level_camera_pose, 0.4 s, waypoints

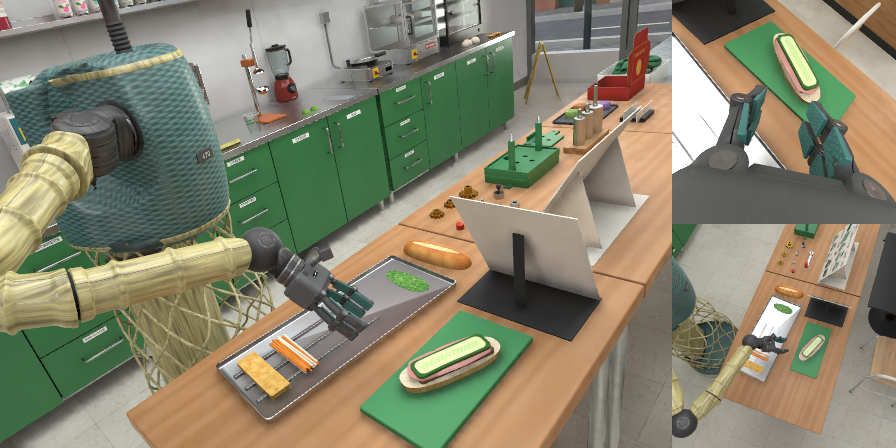R -70 582 773, 70 69 -19, -26 0 -97, 54. Base. Camera 708, -8 43 90, 98 19 0
R482646443570569481474500403054 B500500500

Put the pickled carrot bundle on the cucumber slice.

R456652452555569454436499423054
